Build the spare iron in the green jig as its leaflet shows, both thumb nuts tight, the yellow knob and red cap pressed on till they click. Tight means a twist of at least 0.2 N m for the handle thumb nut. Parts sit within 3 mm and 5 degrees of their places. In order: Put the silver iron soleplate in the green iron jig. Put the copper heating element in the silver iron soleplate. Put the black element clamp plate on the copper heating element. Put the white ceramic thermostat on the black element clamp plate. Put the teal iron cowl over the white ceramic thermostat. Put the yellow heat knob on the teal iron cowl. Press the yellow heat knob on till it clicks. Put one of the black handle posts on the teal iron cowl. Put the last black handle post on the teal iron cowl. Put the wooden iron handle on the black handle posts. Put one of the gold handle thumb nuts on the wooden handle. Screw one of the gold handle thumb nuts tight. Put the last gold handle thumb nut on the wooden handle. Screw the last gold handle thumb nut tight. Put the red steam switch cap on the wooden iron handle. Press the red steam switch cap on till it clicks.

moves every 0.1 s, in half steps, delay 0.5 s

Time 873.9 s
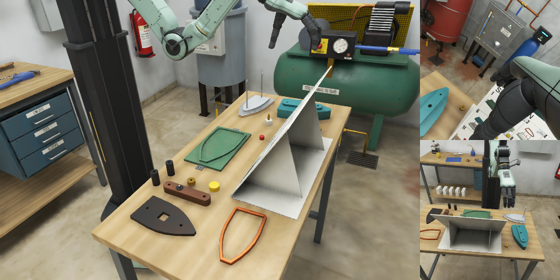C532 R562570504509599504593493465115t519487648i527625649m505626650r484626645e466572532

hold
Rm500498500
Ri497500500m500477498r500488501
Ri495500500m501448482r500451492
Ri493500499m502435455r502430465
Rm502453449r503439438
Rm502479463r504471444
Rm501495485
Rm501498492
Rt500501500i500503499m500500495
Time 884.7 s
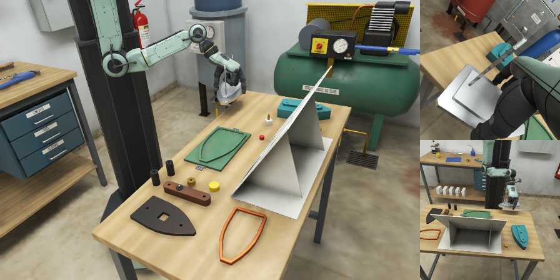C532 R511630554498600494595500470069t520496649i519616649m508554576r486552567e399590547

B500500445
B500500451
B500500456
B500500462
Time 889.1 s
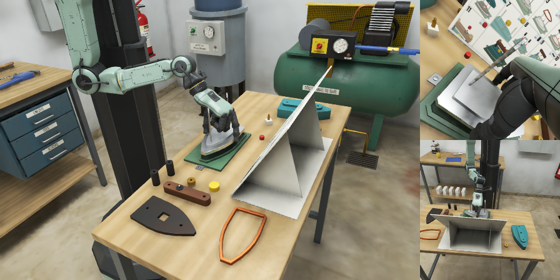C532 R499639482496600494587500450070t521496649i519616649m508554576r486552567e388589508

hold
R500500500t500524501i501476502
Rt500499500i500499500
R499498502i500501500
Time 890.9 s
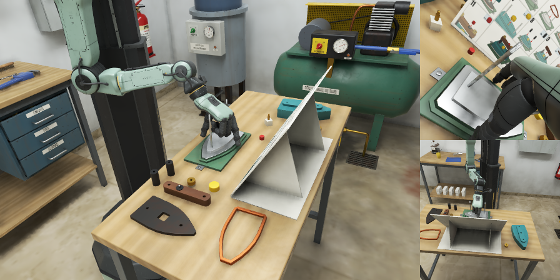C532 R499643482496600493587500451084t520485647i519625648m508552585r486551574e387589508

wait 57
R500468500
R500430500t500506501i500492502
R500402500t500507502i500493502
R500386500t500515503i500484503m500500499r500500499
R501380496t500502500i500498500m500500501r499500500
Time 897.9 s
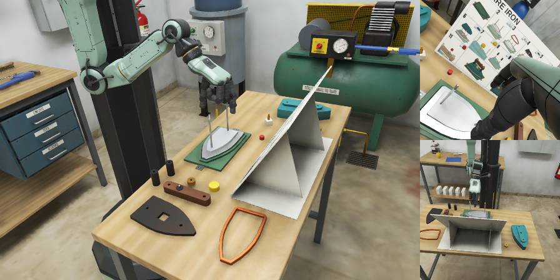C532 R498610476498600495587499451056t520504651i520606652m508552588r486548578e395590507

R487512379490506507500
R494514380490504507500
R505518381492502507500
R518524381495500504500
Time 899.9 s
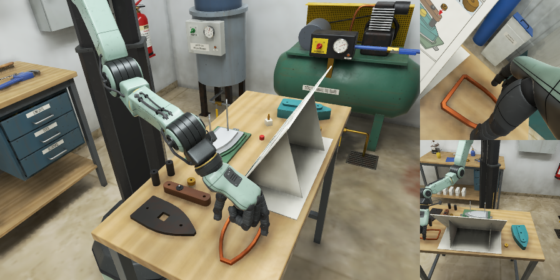C532 R509641382496600494590501457070t520495649i520616650m508552590r487548580e431575463

R503528500
R500520500
R499510502
hold
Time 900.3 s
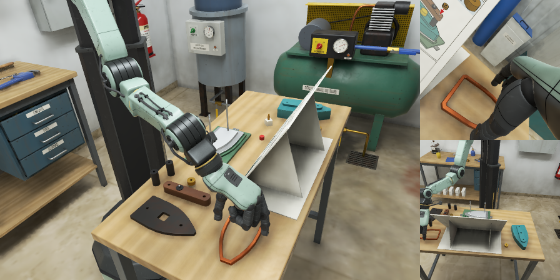C532 R510642382497600494590500457070t520495649i520616650m508552590r487548580e431575463

hold
hold
Rt500502500i500496500
Rt500506500i500493500
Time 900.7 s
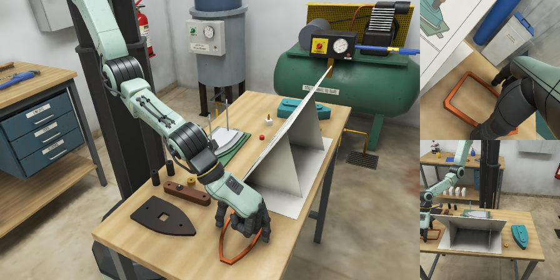C532 R510647382497600494590500457070t520495649i520616650m508552590r487548580e432574462

Rt500509500i500490500
Rt500512500i500488500
Rt500499500i500493500
Rt500502501i500497501
Rt501506501i501493501m500500498r500500498
Rt501511501i501492501m500499496r500500496
hold
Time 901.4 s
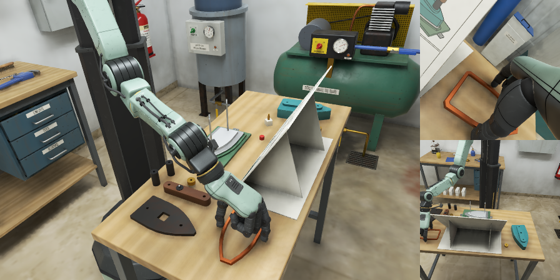C532 R510647382497600494590500457064t519499649i519611650m508552590r487548580e432574462

Ri501491501m500500496r500500496
R500506500m500500496r500500497
Rm500500496r500500497
Rm500500496r500501497
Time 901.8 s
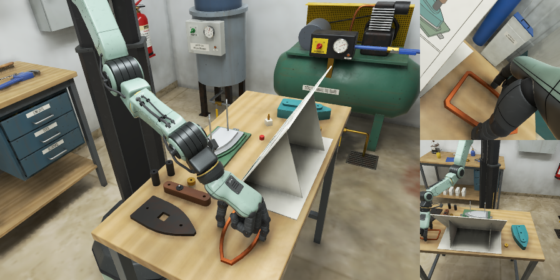C532 R510647382497600494590500457061t519500649i519608650m508552589r487548579e432574462

R495506496500504500500
R488506489500512500500m500500496r500501497
R481506478502522501500
R476506472500530500500t499508500m500501497r500501497
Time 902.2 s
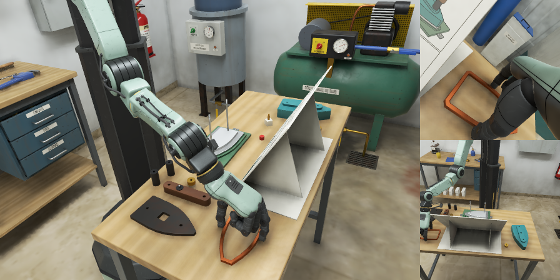C532 R510647382497600494590500457060t520501649i519608650m508552584r487548574e432574462

R471506468499534502500
R470506467499536502500
R471506465500538500500t499509501m500501499r499502499
R471506465500538503500
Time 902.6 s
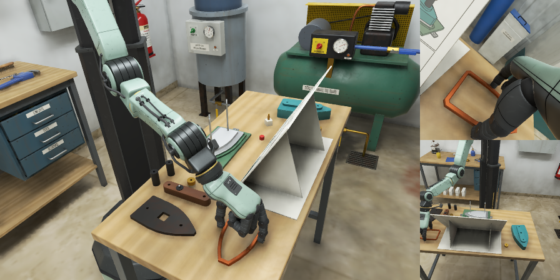C532 R509646380497600494587499451060t521501649i520608650m508552579r487550570e432574462

R469506464500536503500
R471506465499536502500
R470506467499536502500
R470506467500536503500
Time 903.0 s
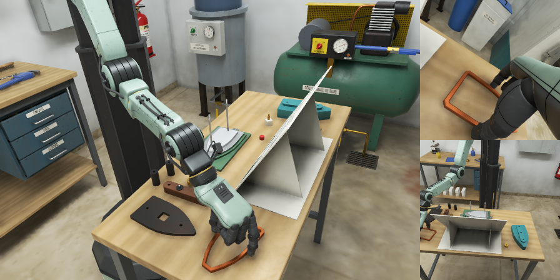C532 R503647374496600495572499431060t520501648i520608650m508553577r487550568e431575463

R471506465500538503500
R471506465500538503500
R470506467502536501500
R470506467502536501500t501509501i499492500
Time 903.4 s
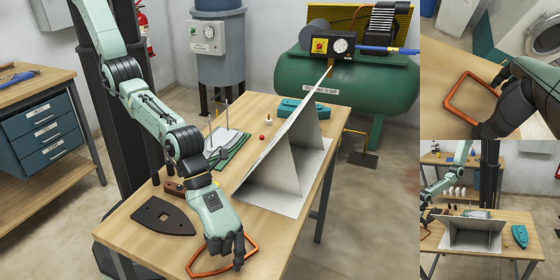C532 R498646367495600496554499416061t520501649i520608650m508554576r486552567e432574461

R470506470500534503500
R475506476500528503500
R483506482500520503500
R492504491499510502500
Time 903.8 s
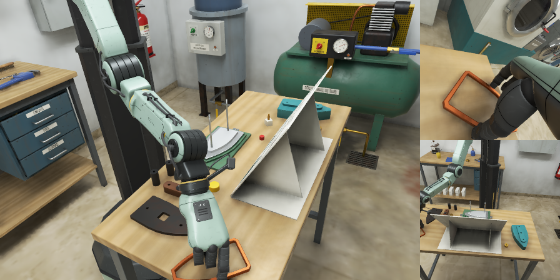C532 R492646359494600498526500403061t519501649i520607650m508554576r486552567e434571458

R495504496
hold
Rt500506500i500497500
Rt500501500i500499500
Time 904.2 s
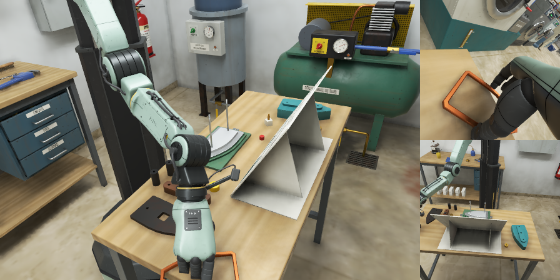C532 R486647354494600500504500400061t520499649i519606650m508554576r486552567e437566452

Rt500499500i500501500
R497504500500500500500
R499504502t500499500i500501500
Ri500501500
Rt500496500i500504500
Rt499494500i500508500m500499505r500498505
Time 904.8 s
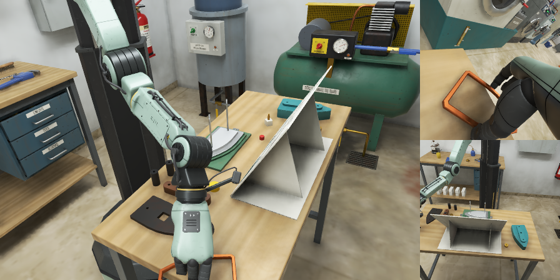C532 R486647353493600500501500400062t520499648i519607650m508554576r486552567e438565451

Rt499494500m500500507r500499506
Rt499496500m500500507r500499506
Rm500500507r501499506
Rm500499506r501498505
Rm500499505r500498505
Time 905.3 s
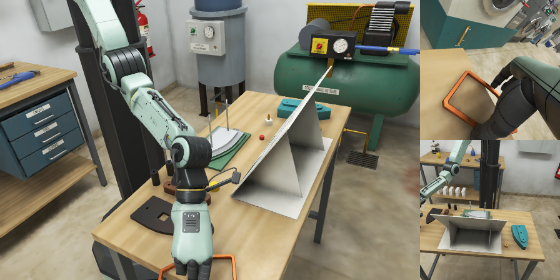C532 R486647353493600500501500400067t520496649i519610650m508554576r486552567e438565451

Rt500501500r500499503
Rt501501500
R500504500502500501500t501503500i501497500
R502508501507498500500t501506500i501493500
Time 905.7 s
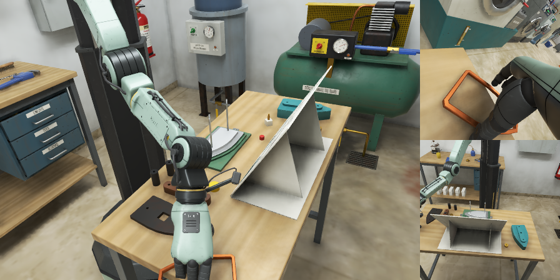C532 R486647353493600500501500400075t519490648i519616650m508553586r486550576e438565451

R504508501510498500500t500510500i500491500
Rt501513501i500490500
Rt501514501i499500500
Rt501516501i500503500
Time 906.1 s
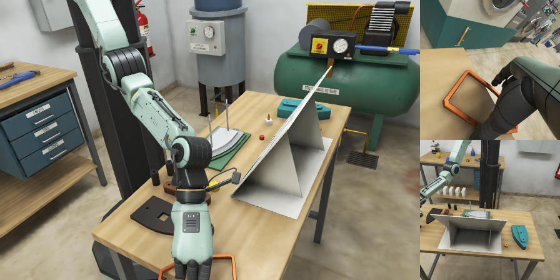C532 R486647353493600500501500400074t519491648i519616650m508552589r487548579e438565451

Rt501506501i500496500
Rt501510501i501488500m500500498r500500498
Rt501515501i501481500m500500496r500500496
Rt501519501i501483500
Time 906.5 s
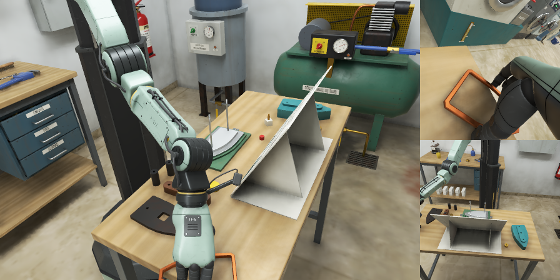C532 R486648353493600506502506400064t518496648i519606650m508552589r487549580e440562448

Rt502520501i501483500m500500496r500500496
Ri501484500m500500496r500500497
Rm500500496r500500497
Rm500500496r500501497
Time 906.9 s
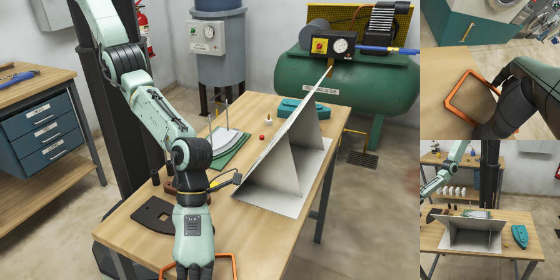C532 R486648354493600506502506400061t518499648i519607650m508552589r487549579e440561448

R500496500
R499476502m500500496r500501497
R500450503
R503428512497496500500t500519501m500501497r500501497
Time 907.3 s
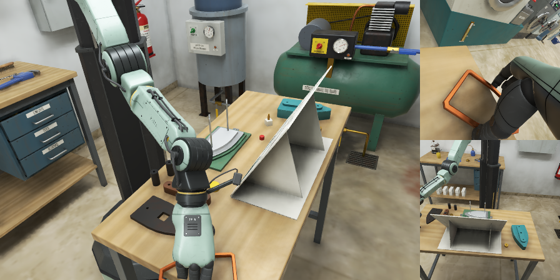C532 R486648353493600506502506400061t518499648i519605650m508552583r487549574e440561447

R503418522499494502500
R504428541499492504500
R508446562498486506500m500501499r500501499
R512458580500482507500
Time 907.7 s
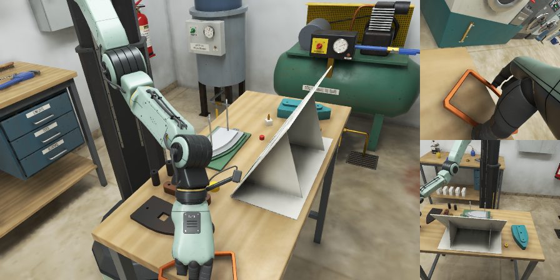C532 R486645354493600506502506400060t519500648i519606650m508552578r487550570e439563449

R512464597500480507500
R512468612498476506500
R512470620501474506500
R511470621503474502500
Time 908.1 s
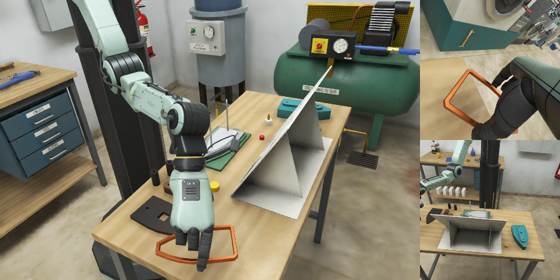C532 R487629361491600503507504400060t519500648i519606650m508553576r487551568e435570457

R509468623506474499500
R508466622510474497500
R505464622515476494500
R502464620522478491500
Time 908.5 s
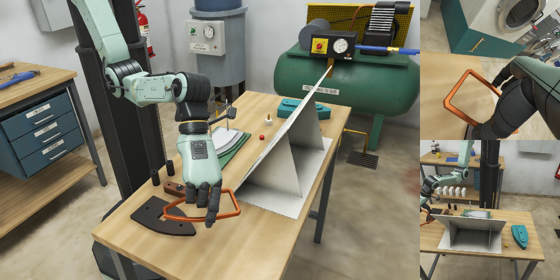C532 R489622383486599499524502403061t519500648i519606650m508554576r487551567e430579472

R503464618523478490500
R505464619522476491500
R508468622516474495500
R511474624511470496500
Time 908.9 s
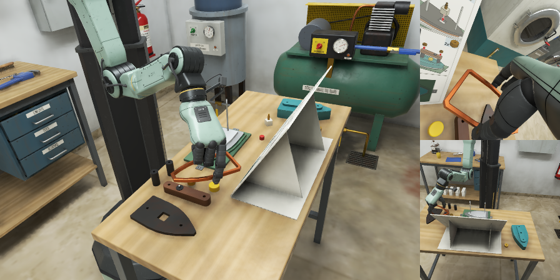C532 R491614409488599500542505409061t519500648i519606650m508554576r487551567e422586486

R516480628503468500500
R519484627494466501500
R519490620490466500500
R519496610487468500500
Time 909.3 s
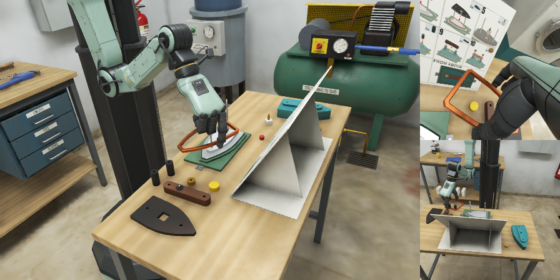C532 R492607436494599512558513419061t519500648i519606650m508554576r487551567e415588495

R518510595487472500500
R513542568491480498500
R507574540496488499500
R502592517498494499500
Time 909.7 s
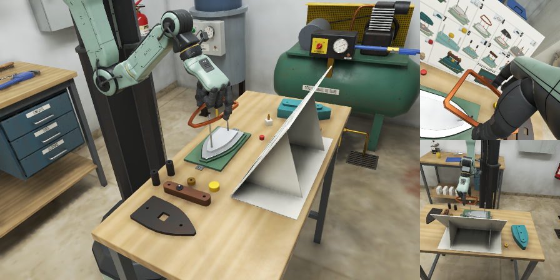C532 R495603460492599509573512433061t519500648i519606650m508554576r487551567e409589502

R500596503
R500592500t499518501i502482500
R500580500
R501560498
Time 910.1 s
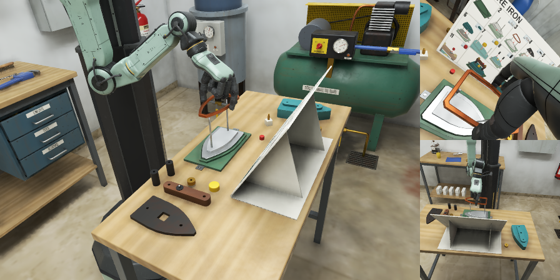C532 R499609481491600497586506449061t519500648i519606650m508554575r487551567e402590506

R501538498
R500516500
hold
hold
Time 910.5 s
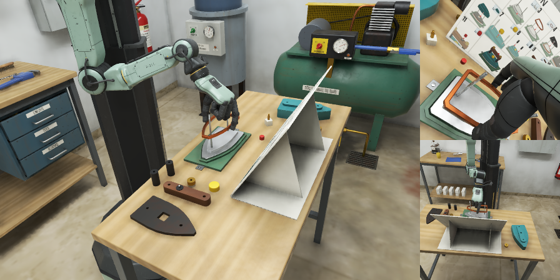C532 R499629482491600496587506451061t518500648i519606650m508554576r487551567e394590507

R503514500498502499500t501519501
R506528499497504498500
R503528500496504495500
R500520500496502492500
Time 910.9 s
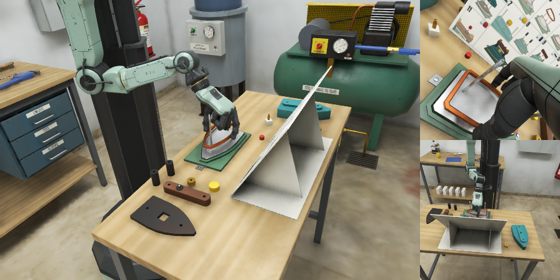C532 R500636482492600496587506450061t517500648i520606650m508554575r487551567e392590507

R499510502496500495500
Rt502519501
hold
hold
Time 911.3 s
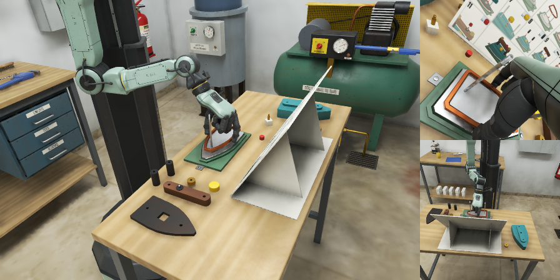C532 R500640482493600495586504449061t518500648i520606650m508554576r487551567e391589507

R500502500t501509501i500491500
R500500500t500501500i501500500
R500500500t500499500i500501500
hold
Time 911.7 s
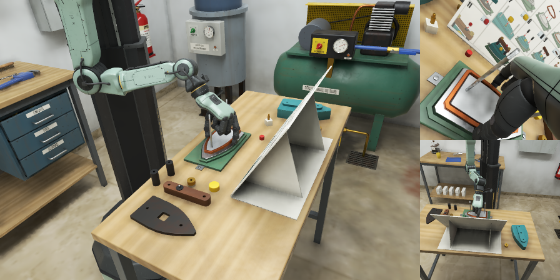C532 R500642482496600493586500448061t517500648i520606650m508554575r487551567e389589507

Rt500499500i500501500
Ri500501500
Rt500495500i500505500m500500501r500500501
R500500500t501494500i500512500m500499506r500498506
Rt502495500i500512499m500499507r500499506
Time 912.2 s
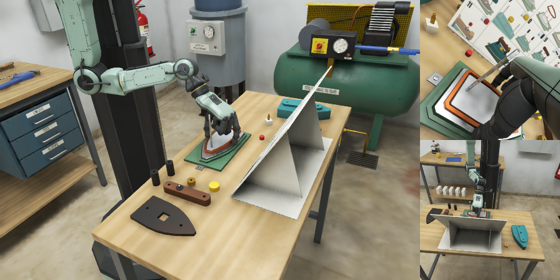C532 R500641482496600493586500448063t517499648i520607650m508554576r487551567e389589507

Rt502499501i500506500m500500507r500499506
Rt501502500i500499500m500500507r500499506
Rt501503500m500499506r500499505
Rm500499505r500499504
hold
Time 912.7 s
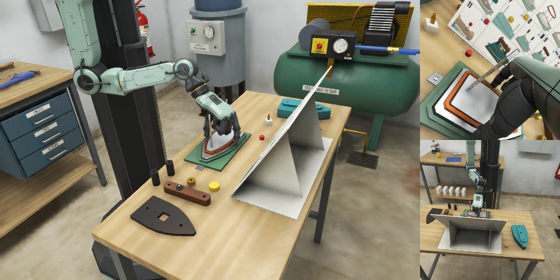C532 R500641482496600493586500448069t517495648i519611650m508554576r487551568e389589507

Rt500499500
Rt499497500r500500501
R500494500t499498500
R500466500t500501500
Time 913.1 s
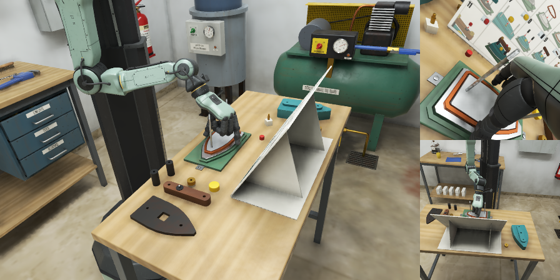C532 R500641482496600493586500448074t519492648i519618650m508553587r487549577e389589507

R500432500t500502500
R500404500
R500388497
R496388489502496501500
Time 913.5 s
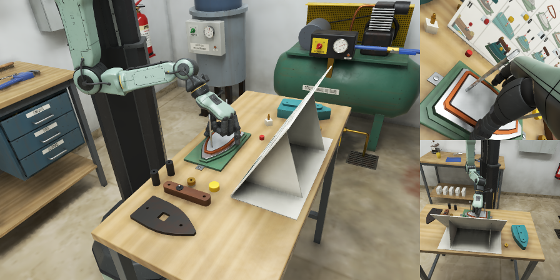C532 R500641482496600493586500448073t519492649i519618650m508552589r487549579e389589507

R490404477500490503500
R478454456500482503500
R472502438500476503500
R468522430502474504500
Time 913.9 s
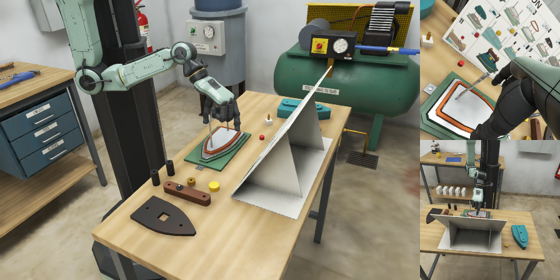C532 R500625482496600493586499448072t519494649i519618650m508552589r487549580e391589507

R469522429502474504500
R471524433502472504500
R472524434502470504500
R470524427502468507500
